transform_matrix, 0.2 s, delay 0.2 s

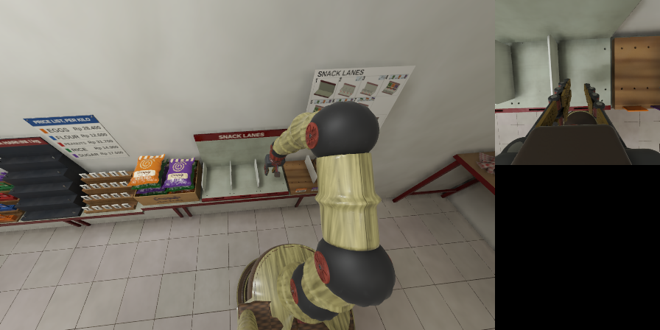R 589 -2 1000, 26 0 -97, 0 -100 0, 29. Base. Head -6 53. Camera 51 185 1790, 60 -6 -80, -10 -100 0
matrix: 0.966 -0.001 0.258 0.589 -0.002 -1.000 0.004 -0.002 0.258 -0.005 -0.966 1.000; gripper: 0.029
base: 0.000 0.000 0.000
head: -0.099 0.921

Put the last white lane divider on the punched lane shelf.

matrix: 0.966 -0.005 0.258 0.586 -0.005 -1.000 -0.002 -0.102 0.258 0.001 -0.966 0.999
